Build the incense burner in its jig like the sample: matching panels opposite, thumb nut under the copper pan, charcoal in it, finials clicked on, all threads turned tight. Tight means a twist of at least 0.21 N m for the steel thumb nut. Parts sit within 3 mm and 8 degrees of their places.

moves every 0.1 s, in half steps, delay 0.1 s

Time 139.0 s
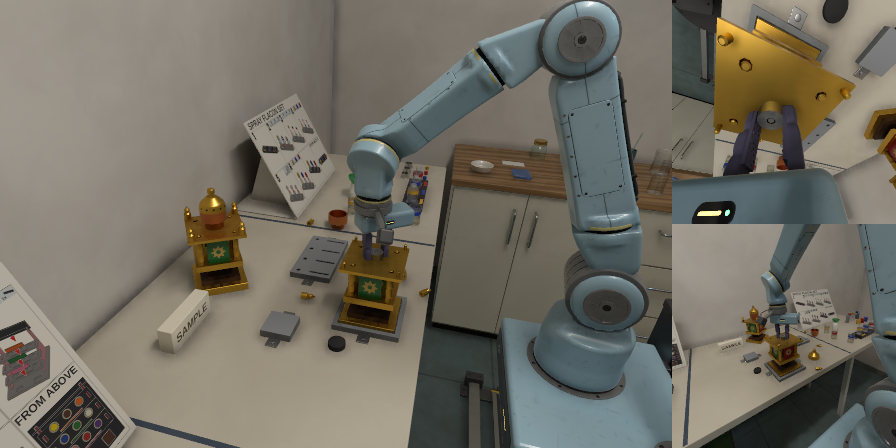C527 R520612433501600501403501474025e584513419

R503500508500612498500
R505500507500614500500
R507500505500610500500
R507500505498606500500
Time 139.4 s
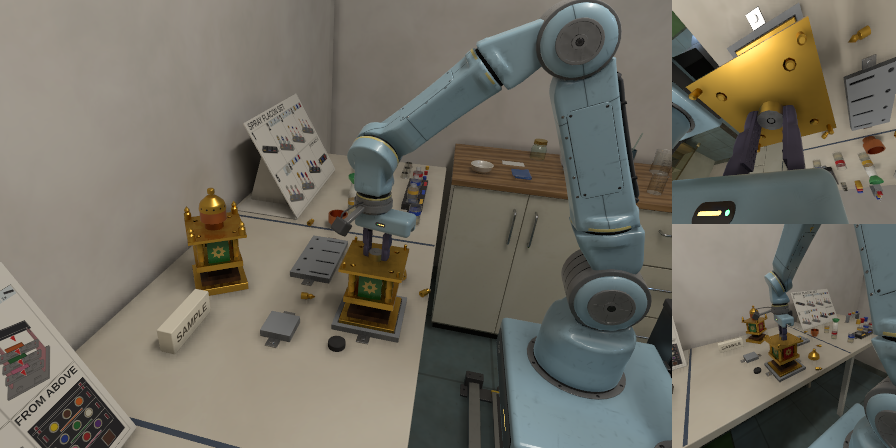C527 R521612435501600499416501555025e583513417

R510500503498608500500
R510500501498606500500
R510500499500606500500
R510500497500604500500
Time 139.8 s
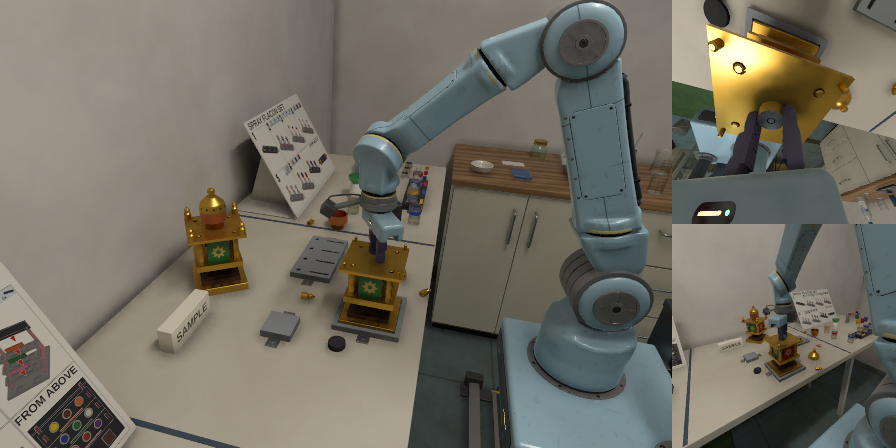C527 R523613437500600499482501598025e583512415

R509500495500594500500
R504500497500554502500
R500500498500520502511
hold
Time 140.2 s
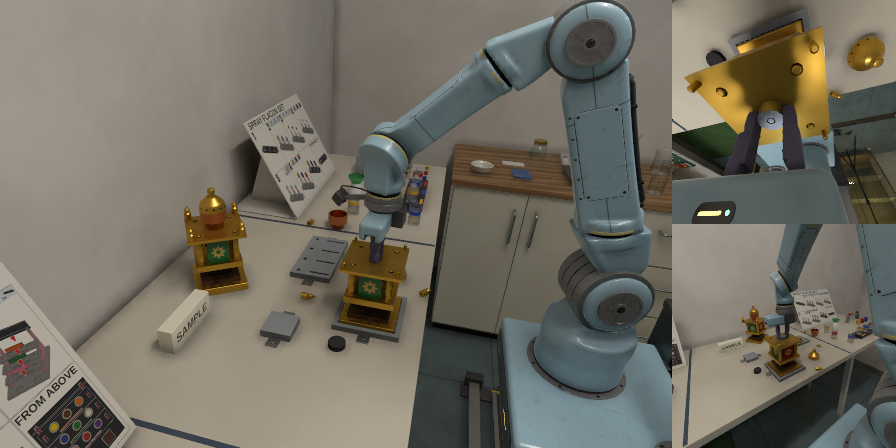C527 R525613436499600499535502594025e585512412

hold
hold
R498500498498496500500
R500500502498492500500
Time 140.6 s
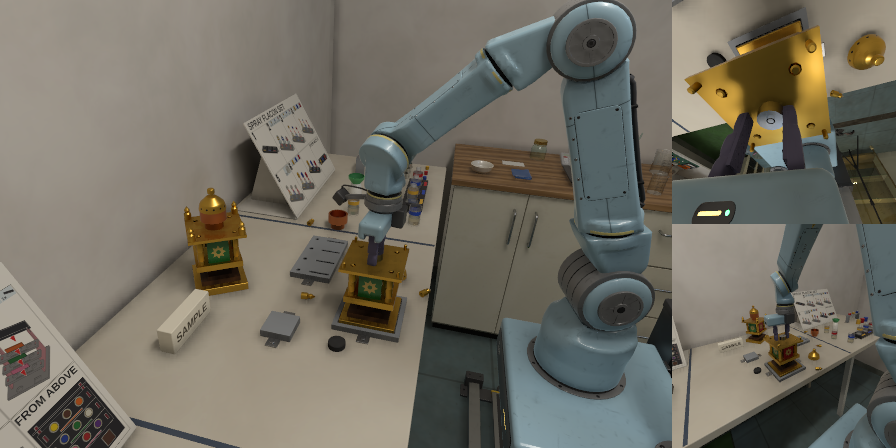C527 R525613436499600499536502593036e585511412

R497500504500478500500
R493500505500446500500
R489500505500414500500
R488500502500398500500
